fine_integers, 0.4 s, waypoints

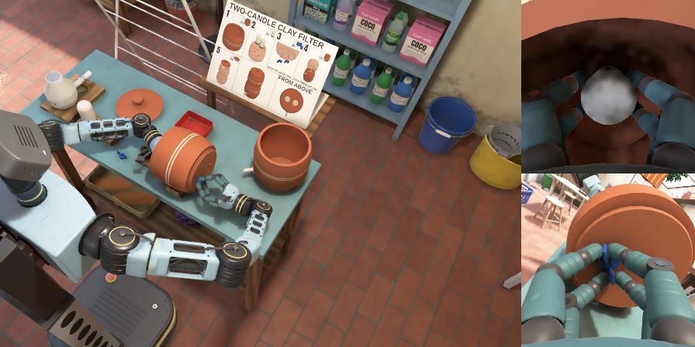R 449 -201 930, 0 100 0, 83 0 56, 3, tips 18 -13 130, 19 6 131, -19 14 131, -19 -5 130. L 451 -103 931, -30 -95 -4, 14 0 -99, 37, tips 19 27 130, 19 -26 130, -19 -26 130, -19 28 131. Base. Camera -137 -693 2194, 48 23 -85, 52 -85 6
44893,-20142,93013,-8691,-16310,-16321,302,1840,-1289,13016,1857,633,13059,-1857,1435,13108,-1857,-495,12965,45072,-10288,93110,-4728,-21376,20908,3720,1888,2721,13035,1857,-2620,13025,-1857,-2642,13030,-1857,2766,13052,0,0,0

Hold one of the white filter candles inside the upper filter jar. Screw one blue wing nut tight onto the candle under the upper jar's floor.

44902,-20150,93011,-8713,-16296,-16279,2147,1841,-1809,13022,1857,1833,13059,-1857,1846,13096,-1857,-1797,13043,45011,-10262,93123,-4732,-21349,20936,6024,1886,3792,13139,1857,-3758,13127,-1857,-3786,13131,-1857,3978,13050,-6,24,4
